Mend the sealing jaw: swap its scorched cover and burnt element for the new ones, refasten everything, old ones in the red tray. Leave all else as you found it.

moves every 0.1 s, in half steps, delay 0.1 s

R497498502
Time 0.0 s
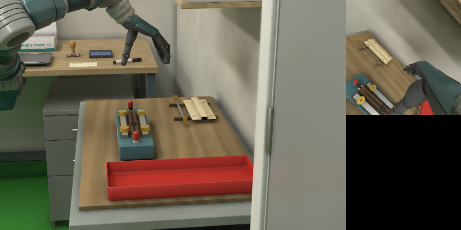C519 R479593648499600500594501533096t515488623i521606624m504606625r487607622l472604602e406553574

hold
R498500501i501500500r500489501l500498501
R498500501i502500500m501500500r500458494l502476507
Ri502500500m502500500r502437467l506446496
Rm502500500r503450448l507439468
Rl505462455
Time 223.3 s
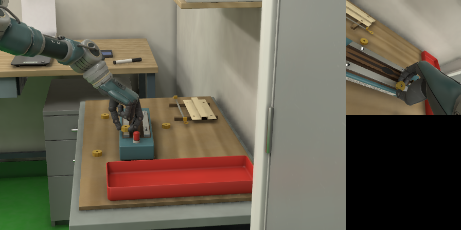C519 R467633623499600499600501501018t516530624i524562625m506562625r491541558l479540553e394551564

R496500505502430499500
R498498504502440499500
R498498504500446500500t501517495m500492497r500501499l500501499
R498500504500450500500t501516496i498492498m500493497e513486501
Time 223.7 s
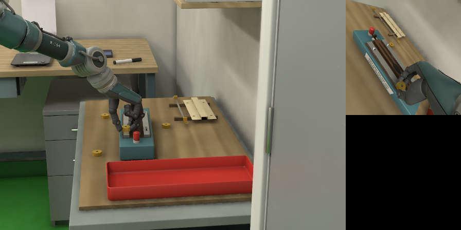C519 R467633623499600500585501552018t515530624i524562625m506563625r490541557l478541552e393545562

R498500504502450499500t500512497i499494499m500494498r500501499
R498500504502448499500
R496500505500446500500t501515496i499493498r500501500
R496500505500434500500t501517495i498492497m500493497
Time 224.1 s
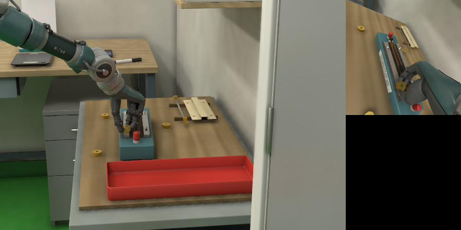C519 R467633623499600500561500579018t515529625i524562625m506562625r490542556l478542551e396543563

R496500505500418500500t501518494e530540521
R496500505500404500500
R496500505500394500500
R496500505500390500500
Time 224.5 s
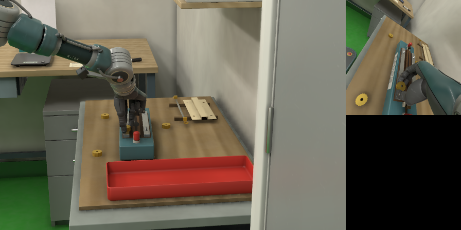C519 R467633623500600500510500600018t515529624i523562625m506562625r490543556l478542551e402550567

R493500504501388502500
R493498504500388500500e574520559
R495500503498386501500e573506560
R495500503498386501500t500511498i500496499m500497499
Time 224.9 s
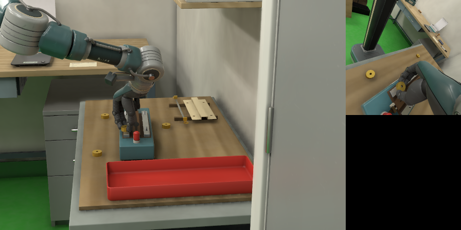C519 R467633623500600501435499576018t515529624i523562625m506561625r490543556l478542551e416556577

R494498502498388501500t500501500i500499500m500499500e556498552
R494498502497408499500t500499500i500501500m500501500
R496500501497450499500t499499500i500502500m500502500
R497500499498484501500t499499500i500502500m500504500
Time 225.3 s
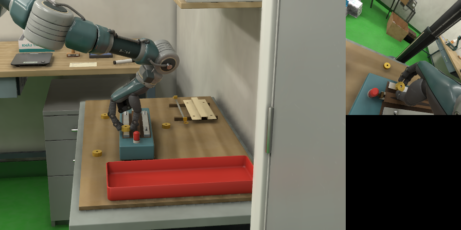C519 R467632623500600501401500510020t515527625i524563625m506561625r490543556l478542551e427556587

Rt499498499i500503500m500504500
Rt500496499i500505500m500506500r500499502l500499501
Rr500499504l501498505
R497500502499510498500t501499500i500503500r500497505l500499503
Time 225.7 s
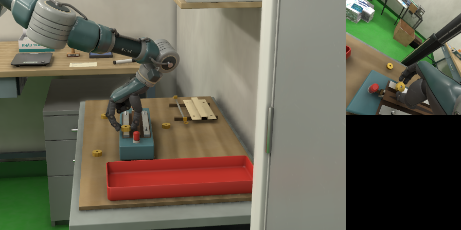C519 R467633623499600501400499503027t514524624i524566625m506566625r490543556l478542551e428556588

R497500502499550498500r500498506l501498505
R497498502500590500500i500501500r500500504l500499504
R497498499500608500500r500500504e453498454
R497500499500612500500l500500502
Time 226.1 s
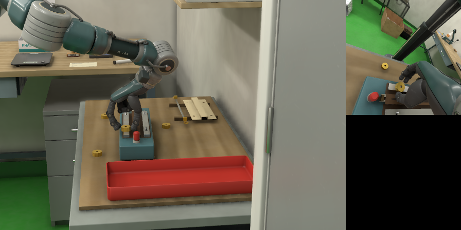C519 R467633623500600500407500536031t515523624i524569625m506569625r490540563l479539557e424557584

R498500501500612500500
R499498503500612500500r500500501l501500501
R499496503500614500500e428468445
R497498502500612500500
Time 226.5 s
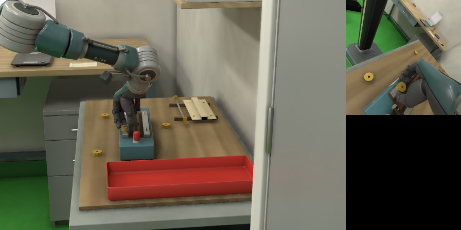C519 R467633623499600500461500592032t513523624i524570625m506569625r490540566l479539559e411554573

R498498501502602499500
R498498501501592497500
R498498501499580498500
R498498504500566500500
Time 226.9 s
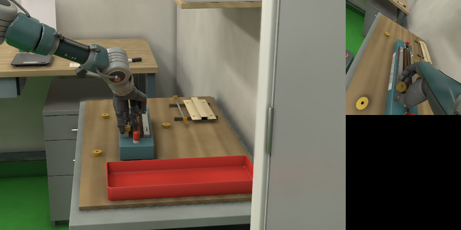C519 R467633623499600500534501594031t515523624i524570625m506569625r490540566l479539559e399547565

R498498504502558499500
R498498504502554499500
R497498502500550500500
R497498502500550500500
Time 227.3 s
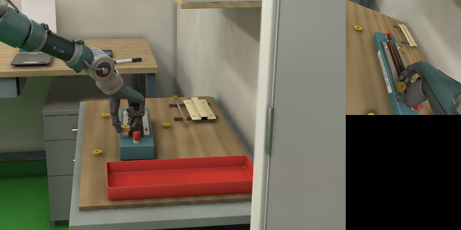C519 R467633623499600500571501570031t515523624i524570625m506569625r490540566l479539559e394544562

R498500501499554498500
R498500501500560500500
R499498503500568500500
R501498502499582498500
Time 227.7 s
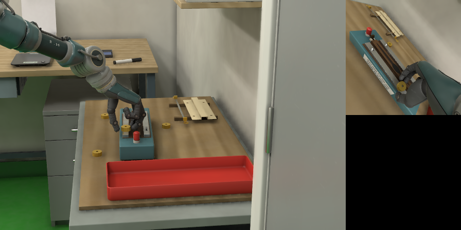C519 R466633624499600501592501538031t515523624i524569625m506569625r490540566l479539559e393546562

R501498502499596498500
R500498500499606498500t500505500i500496500m500496500
R498500501500612500500
R498500501498612501500i500496500
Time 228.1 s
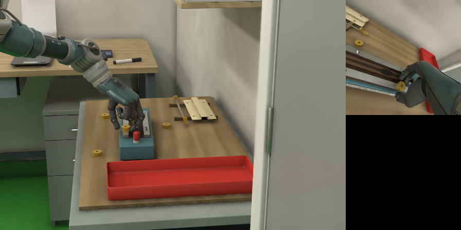C519 R467632623500600501596501473030t515524624i524569625m506568625r490540566l479539559e397556566

R498500501498612501500t500504500i500496500m500496500
R497500502499612503500t500499500i500496500
R496500501499612503500i500496500m500496500e547560572
R496500501498584504500i500496500m500496500
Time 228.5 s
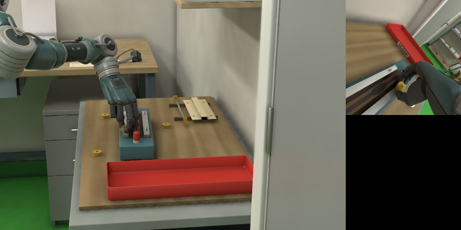C519 R467632623500600501546501411021t514527624i524563625m506563625r490540566l479539559e406572579

R495500503499540503500t501506499i499499500m500499500
R495500503t501512497i499497498m500497498r500500497l500500498
Rt501517496i498494498m500495497
Rt501516495i499491497m500494497r500500497l501500497
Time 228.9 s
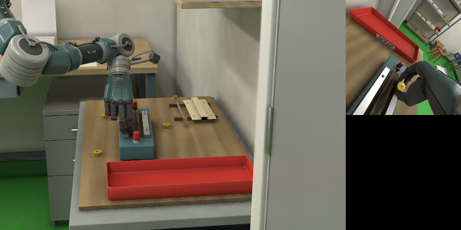C519 R467632623500600501510501400019t515528624i524563625m506562625r490540565l479539559e411577586

R498500501498472501500t501515496r500500497
R498500501500428500500t501515496i498490497m500493498r500500497l501500498
R498498501500398500500t500512497i498492498m500495498r500500497l500500498
R498498501500388500500t501514496i498491497m500494498r500500497l500500498e456428429
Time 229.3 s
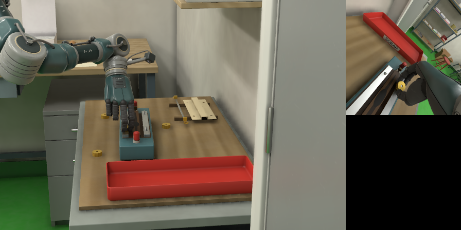C519 R467633623499600501533501406017t515530624i524562625m506561624r490540561l480539556e408574582

R499498503500388500500t500516495l500500498
R498498504502388499500r500501497l500501498
R498500504502388499500l500501498
R498500504502390499500
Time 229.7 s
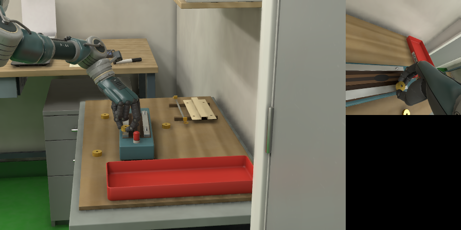C519 R467633623499600500591501458017t515530624i524562625m506561625r491540558l479540553e398559568

R496500505500400500500t500515496r499501499l500501499
R496500505502414499500
R496500505503428501500
R497500502503438501500m500493497r500502499l500501499
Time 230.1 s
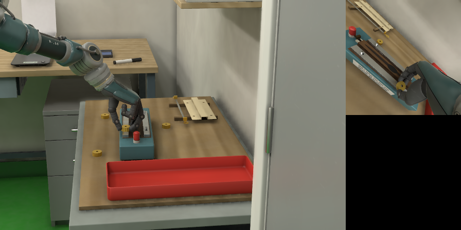C519 R467633623499600499596501529017t514530624i524562625m506562625r490541557l479541551e392548563

R498500504502444499500e512478500
R498500504502448499500
R498500504500450500500
R497500502500448500500t502510497i499494498m500495498
